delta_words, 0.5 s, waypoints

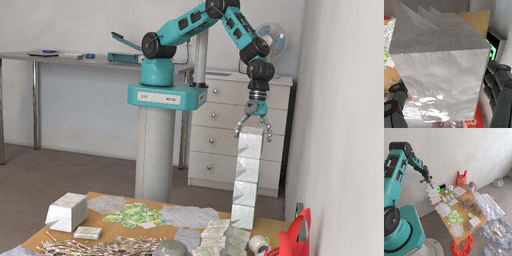R 234 337 1420, -5 98 -20, 97 0 -23, 97, tips 0 -56 122, 19 56 124, 0 56 124, -19 55 124. Camera 647, 2 22 97, 100 -7 0

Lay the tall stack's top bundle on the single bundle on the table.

R left 1 down 3 near 1 tipaway 0 close 9t500505499i500494499m500494499r500493499
